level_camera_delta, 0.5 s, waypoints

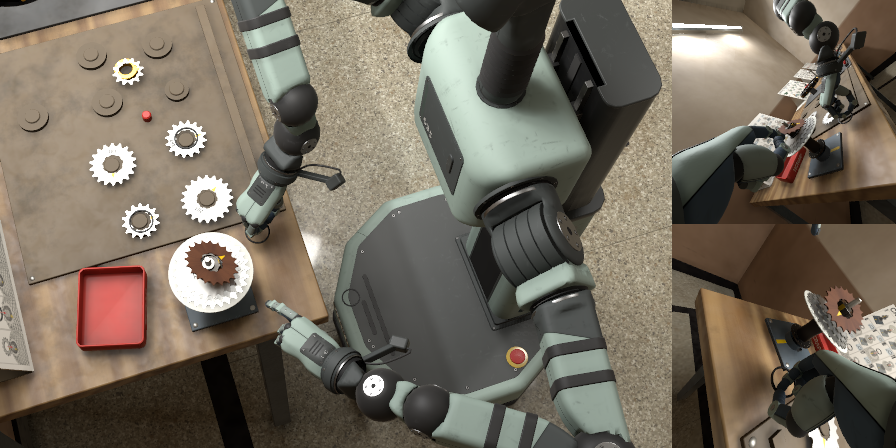R -94 1578 626, 0 100 0, -68 0 -74, 0, tips 15 32 91, 16 43 92, 6 37 57, -8 35 50. L -45 1473 412, -38 88 29, 70 48 -54, 0, tips 27 -65 79, 24 -92 102, 4 -34 54, -8 -32 49. Base. Camera 2453, 1 93 37, 100 -1 0

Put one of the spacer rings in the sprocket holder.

R455489543500500500500t501502500i500497498m500500500r500500500 L500500501t501499500i500499500m500500500r500500501 B500500500
